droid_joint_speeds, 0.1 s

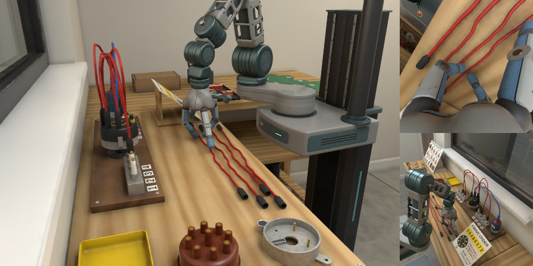R joints 55 -82 7 134 3 40 31, 398 -29 878, -1 -6 -100, 100 -10 -1, 12, tips 0 -16 157, 124 0 138, 0 16 157, -124 0 138. Torso joints 574. Base. Camera 755 963 1283, -32 -88 -36, -94 34 -2

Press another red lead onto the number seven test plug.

[0.00, 0.00, 0.00, 0.00, 0.00, 0.00, 0.00, 0.93, 0.000, 0.022, 0.006, 0.000, 0.000, 0.000, 0.000, -0.013, 0.003, 0.000, 0.000, 0.000, 0.000, 0.000, 0.000, 0.00]
